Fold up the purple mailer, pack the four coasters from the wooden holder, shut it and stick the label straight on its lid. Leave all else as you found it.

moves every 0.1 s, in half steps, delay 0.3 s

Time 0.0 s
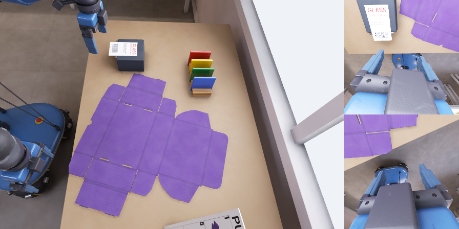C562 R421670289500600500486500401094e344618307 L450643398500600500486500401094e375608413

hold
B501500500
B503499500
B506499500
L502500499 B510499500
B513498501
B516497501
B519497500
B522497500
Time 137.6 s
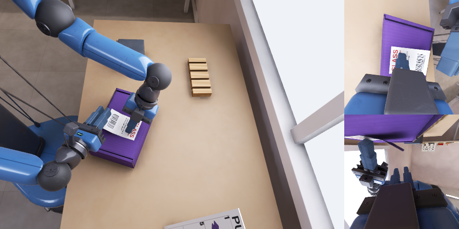C562 R463650334537516592408518534014e366627296 L482670326462587468410472533000e433605378

R485486495500498500540 L458504515
R497498499500498500540 L471514510
R502502499502500499540 L488518502
R502502499502500499540 L498514501
R502500499500500500540 L498504501
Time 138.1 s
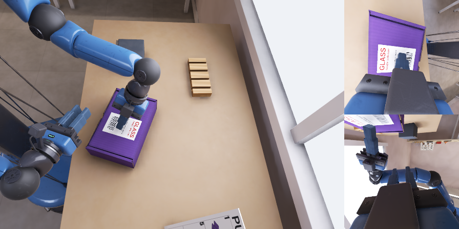C562 R452640328536516592408519533037e355627299 L473669329462587468410472532000e423612381

R500500500500500500540 L487492505
L473482509
L462488510
L457502513
R500498500 L469514511
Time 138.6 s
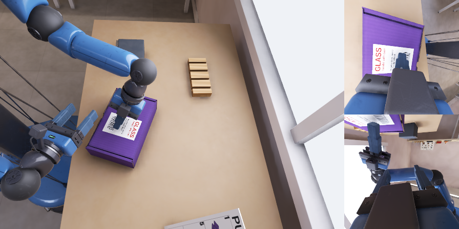C562 R452641328537516592408519534081e355627299 L470668329462587469410472532000e420615383

L489520504
L498514501
L500506500
hold
hold
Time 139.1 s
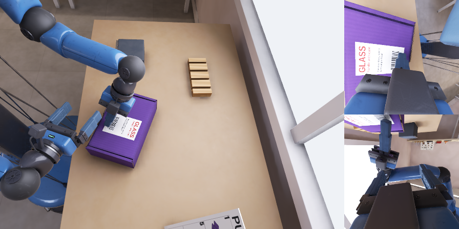C562 R452640328537516592408519534094e355627299 L463670331462587468410472533000e414618385

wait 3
R502500499
hold
hold
L503476505500492500500
L506450515501482497500
L514460533501474495500
L519484549501470495540
L517488557500468493540
L512484558500468493540
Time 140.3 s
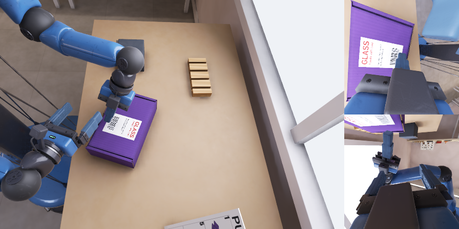C562 R453641328537516592408519534094e355627299 L465663335468588465406474521000e411620388

L509480557501468495540
L508476553501468495540
L508474553501468495540
L508474555501468495540
L510474561501474495539
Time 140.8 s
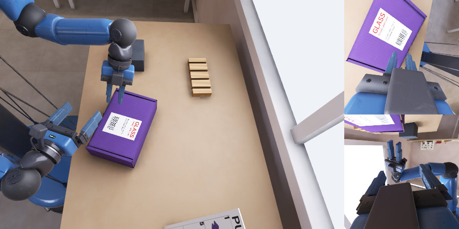C562 R452641328537516592408519534094e355627299 L468658351486590458402480491041e402624396

L510476561501480495500
L507486537
L502496512500498500500
L500500500
hold
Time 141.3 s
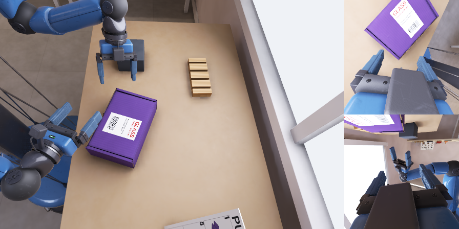C562 R452640328537516592408519534094e355627299 L470652366499590457406485469094e396625400

hold
hold
hold
hold
hold
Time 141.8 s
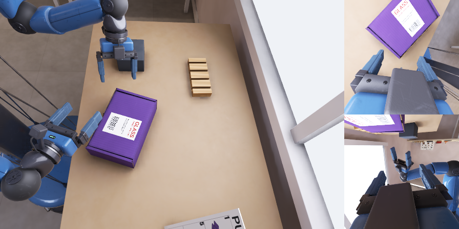C562 R452641328537516592408519534094e355627299 L470652366499590457406484470094e396625400

hold
hold
hold
hold
hold
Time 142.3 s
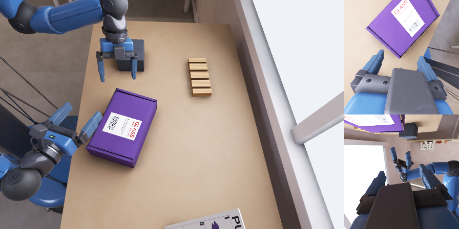C562 R452641328537516592408519534094e355627299 L470652366499590457406484470094e396625400

hold
hold
hold
hold
hold
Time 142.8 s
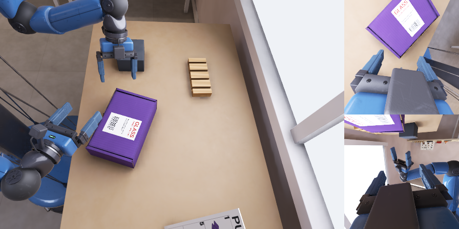C562 R452641328537516592408519534094e355627299 L470652366499590457406484470094e396625400

done
